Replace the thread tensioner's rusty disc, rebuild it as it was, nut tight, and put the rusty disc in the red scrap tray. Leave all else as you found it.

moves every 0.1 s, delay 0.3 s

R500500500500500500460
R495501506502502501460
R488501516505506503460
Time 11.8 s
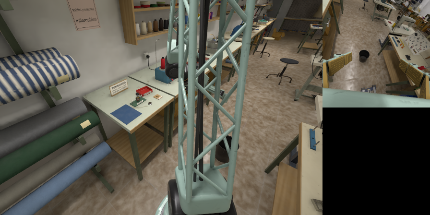C538 R578612422572564527551476418176e521454345

R476502531510511506460
R466503544514516509460
R458504551516519511460
R454506553517520512460
R451507551517520513460
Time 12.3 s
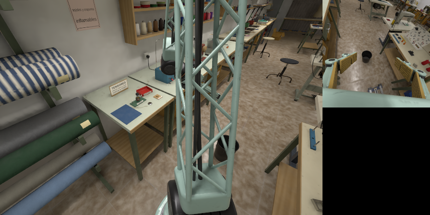C538 R572613431571565525543487410141e518455348

R449509550517520514460
R447510547516520515462
R446512545516521515500
R444513542515521516500
R443514540514521516500
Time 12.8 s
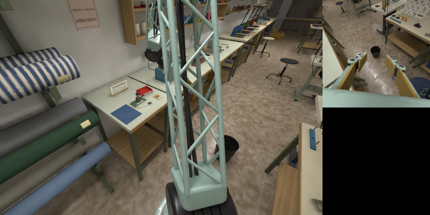C538 R547616456565574518505519402068e509464363

R441515537513521517500
R439516535511522517500
R439517532510522518500
R438518530509522518500
R437519526508522518500
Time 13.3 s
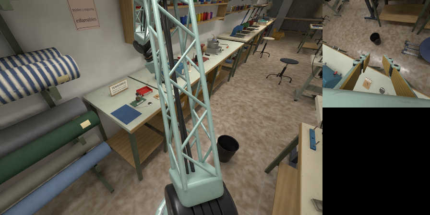C538 R518623477551585512460536416052e500474377

R436520525506522518500
R436521523504522519500
R435522520503522519500
R436522517502522518500
R438521515501521518500
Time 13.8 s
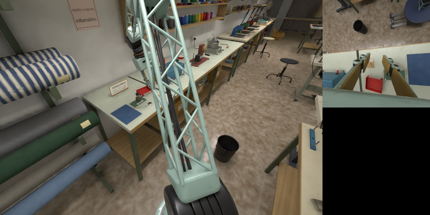C538 R485632491530595506421528445052e491486389

R447518514500518516500
R460514510499514513500
R476509506500508509500
R490504502
R499500500501501503500
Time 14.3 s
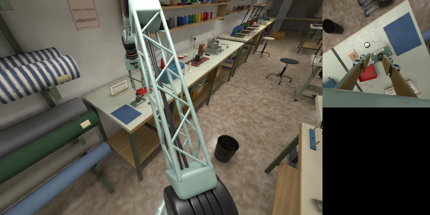C538 R455643499506600500403506478052e484500400

hold
hold
hold
hold
hold
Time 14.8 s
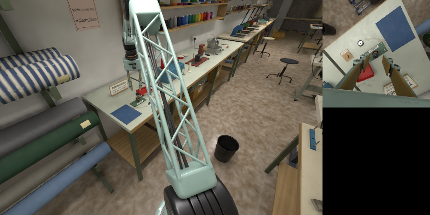C538 R451644500500600500401500484052e484502402

hold
R500513502
R501526503
R501535503
R501530502
R500518501
R500509500
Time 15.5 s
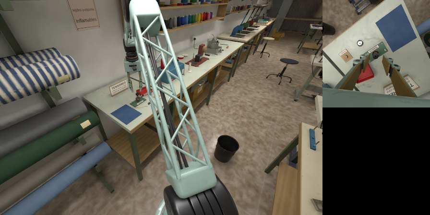C538 R451649500500600500401500483052e484504404

hold
hold
hold
R500500501500500500461
hold
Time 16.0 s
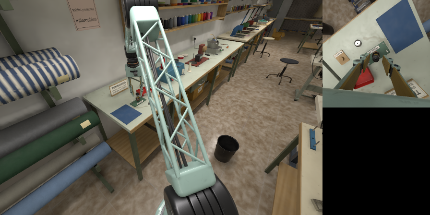C538 R451658501500600500401500483052e483508407

hold
hold
hold
hold
hold
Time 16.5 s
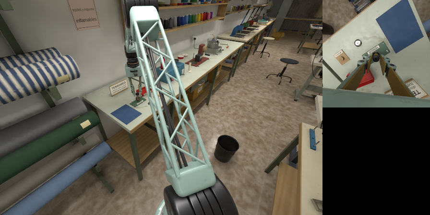C538 R452658501500600500401500483027e483509407

hold
R499500500500483500500
R499500500500466500500
R500500500500457500500
R500500500500457500500
R500500500500457500500
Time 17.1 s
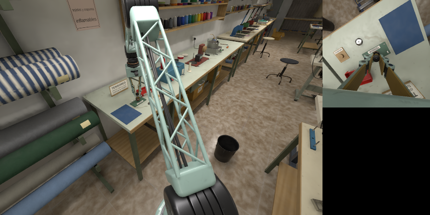C538 R452658501500600500405500469025e483509407

R500500500500457500500
R500500500500458500500
R500500500500458500500
R500500500500458500500
R500500500500457500500
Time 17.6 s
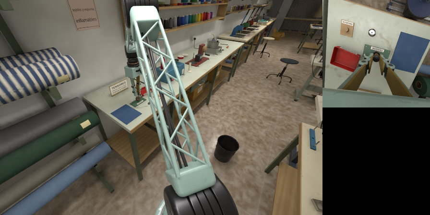C538 R452658501500600500453500412025e483508407

R500500500500457500500
R500500500500458500500
R500500500500458500500
R500500500500458500500
R500500500500457500500
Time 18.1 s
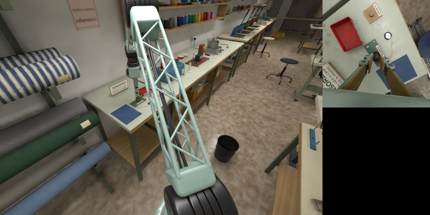C538 R452658501500600500527500404025e483509407

R500500500500458500500
R500500500500458500500
R500500500500458500500
R500500500500457500500
R500500500500460500510
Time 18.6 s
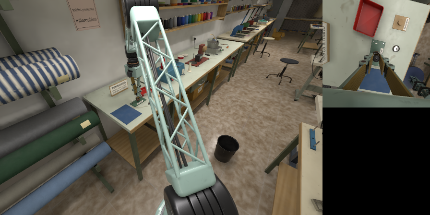C538 R452658501500600500586500448025e483509407

R500500500500475500509
R500500500500490500500
hold
hold
hold
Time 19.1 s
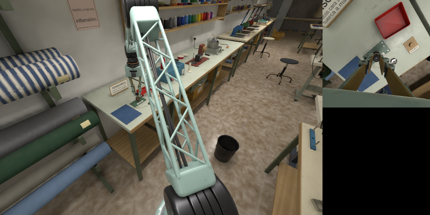C538 R452658501500600500600500507030e483509407

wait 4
R500499500500517500500
R500499500500534500500
R500499500500542500500
R500500500500542500500
R500500500500542500500
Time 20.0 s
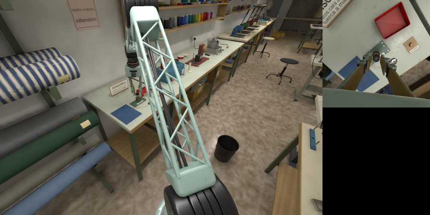C538 R452658501500600500600500499034e483509407

R500500500500543500500
R500500500500542500500
R500500500500542500500
R500500500500542500500
R500500500500543500500
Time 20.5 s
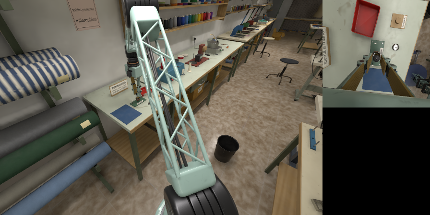C538 R452657501500600500572500431034e483509407

R500500500500542500500
R500500500500542500500
R500500500500542500500
R500500500500543500500
R499500500500542500500
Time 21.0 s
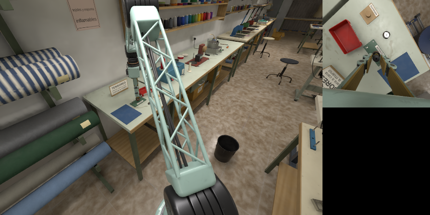C538 R452657501500600500505500400034e483508407

R499500500500542500500
R500500500500542500500
R500500500500542500500
R500500500500542500500
R500500500500542500500
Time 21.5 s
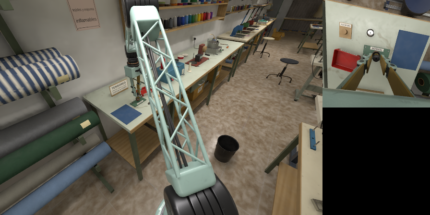C538 R452657501500600500435500424034e483508407

R500500500500542500500
R500500500500542500500
R500500500500542500500
R500500500500542500500
R500500500500542500500
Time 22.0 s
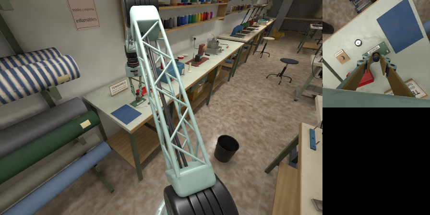C538 R452657501500600500401500490034e483508407

R500500500500543500500
R500500500500543500500
R500500500500542500500
R500500500500542501500
R500500500500542501500
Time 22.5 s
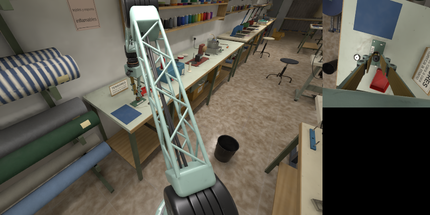C538 R452657501500600500421500561034e483508407

R500500500500542500500
R500500500500542500500
R500500500500542500500
R501499500500542500500
R500500500500542500500
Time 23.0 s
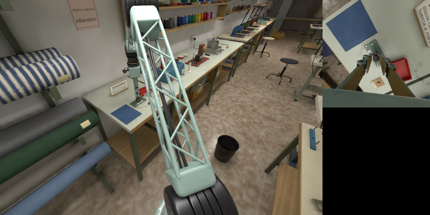C538 R452657501500600500484500599034e483508407

R500501500500543500500
R500500500500543500500
R499500500500538500484
R500500500500524500500
R500500500500510500500
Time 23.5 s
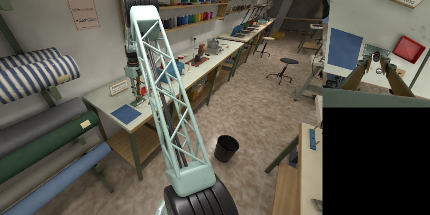C538 R452657501500600500556500583034e483508407

R500500500500501500500
R500500500500492500500
R500500500500477500500
R500500500500464500500
R500500500500458500490
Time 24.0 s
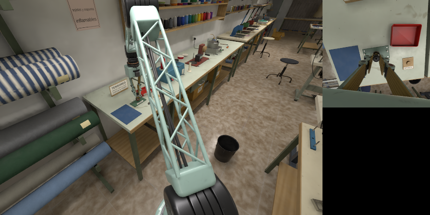C538 R452657501500600500583500556026e483508407

R500500500500457500500
R500500500500458500500
R500500500500458500500
R500500500500458500500
R500500500500458500500
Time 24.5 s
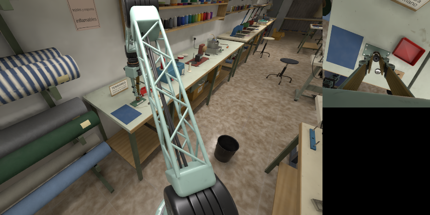C538 R452657501500600500537500593025e483508407

R500500500500458500500
R500500500500458500500
R500500500500458500500
R500500500500458500500
R500500500500457500500
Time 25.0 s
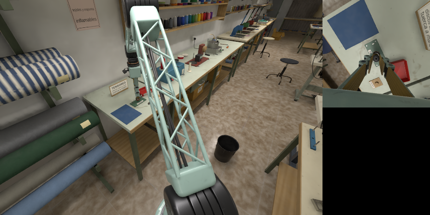C538 R452657501500600500464500593025e483508407

R500500500500457500500
R500500500500458500500
R500500500500458500500
R500500500500458500500
R500500500500458500500
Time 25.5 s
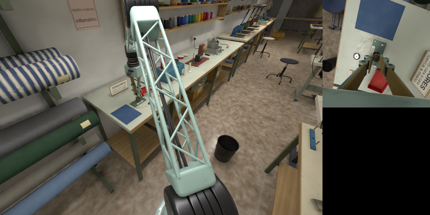C538 R452657501500600500409500542025e483509407

R500500500500458500500
R499500500500458500500
R500500500500458500500
R500500500500458500500
R500500500500458500500
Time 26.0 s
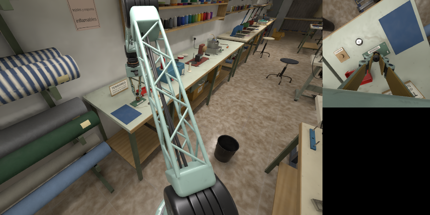C538 R452657501500600500405500469025e483508407

R500500500500458500500
R499500500500457500500
R500500500500457500500
R500500500500458500500
R500500500500458500500
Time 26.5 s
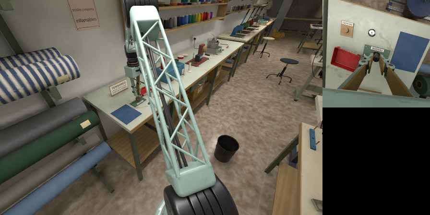C538 R452657501500600500452500412025e483508407

R499500500500458500500
R499500500500458500500
R499500500500458500500
R500500500500458500500
R500500500500458500500
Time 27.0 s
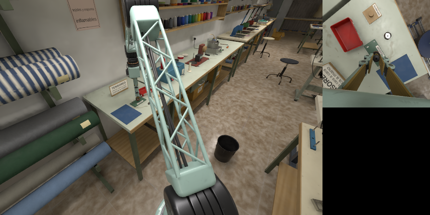C538 R452657501500600500526500403025e483508407

R500500500500457500500
R499500500500457500500
R499500500500458500500
R499500500500458500500
R500500500500466500510
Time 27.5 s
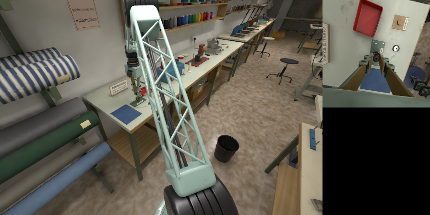C538 R452657501500600500585500448025e483508407

R500500500500481500509
hold
hold
hold
hold
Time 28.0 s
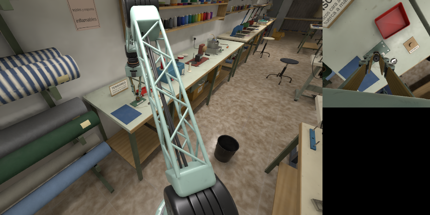C538 R452657501500600500600500507025e483508407

hold
hold
R500500500500517500500
R500500500500534500500
R500499500500542500500
R500499500500542500500
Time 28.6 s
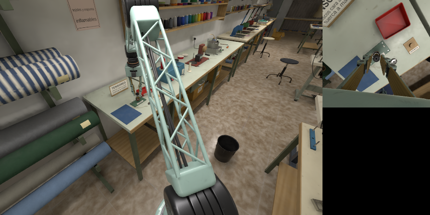C538 R452657501500600500600500505034e483508407

R500500500500542500500
R500501500500543500500
R500500500500542500500
R500500500500542500500
R500500500500542500500
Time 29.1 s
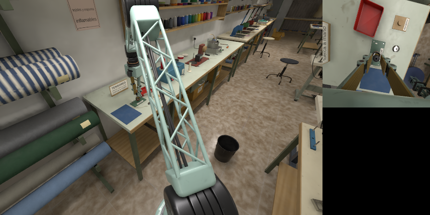C538 R452657501500600500577500437034e483508407

R499500500500543500500
R500500500500542500500
R500500500500542500500
R500500500500542500500
R500500500500542500500
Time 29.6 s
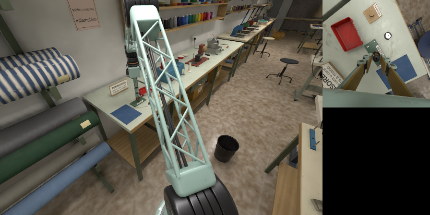C538 R452657501500600500512500401034e483508407

R500500500500542500500
R500500500500543500500
R500500500500543500500
R500500500500542500500
R500500500500542501500
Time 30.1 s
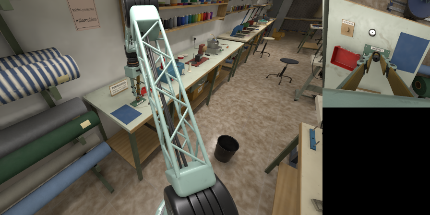C538 R452657501500600500441500419034e483508406

R500500500500542501500
R500499500500542500500
R500500500500542500500
R500500500500542500500
R500500500500542500500
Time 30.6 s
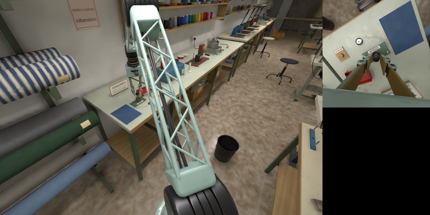C538 R452657501500600500402500482034e483508407

R499500501500542500500
R500501500500542500500
R500500500500542500500
R500500500500542501500
R500500500500542501500
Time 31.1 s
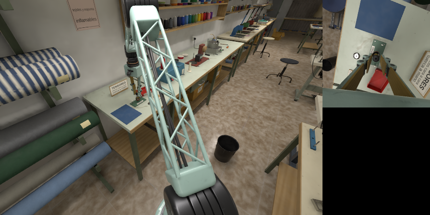C538 R452657501500600500416500555034e483508407

R501500499500543500500
R500500500500543500500
R499500500500542500500
R500499500500542500500
R500500500500542500500
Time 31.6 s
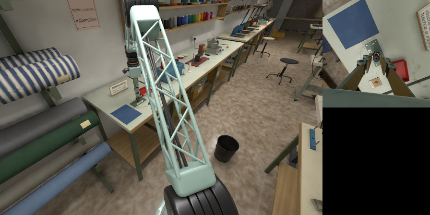C538 R452657501500600500477500597034e483508406

R500500500500542500500
R500500500500542500500
R500500500500542500500
R500500500500538500484
R500500500500525500500
